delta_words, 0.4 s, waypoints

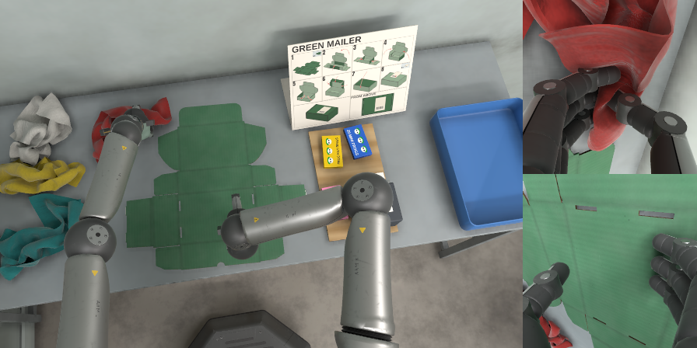R -59 1259 300, -8 87 49, 13 50 -86, 80, tips 0 -50 145, 23 48 147, 0 48 147, -23 48 147. L -357 1273 594, -9 86 51, -14 -51 85, 0, tips 0 3 141, 23 0 142, 0 -14 147, -23 -8 145. Base. Camera 1302, 0 95 32, 100 0 0

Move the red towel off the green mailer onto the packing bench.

R right 3 down 13 near 3 tipaway 0 open 14t500500500i500523497m500514500r500508499 L left 17 up 3 away 23 tipaway 6 tipleft 1t500482489i500502499m500518493r500512495 B500500500
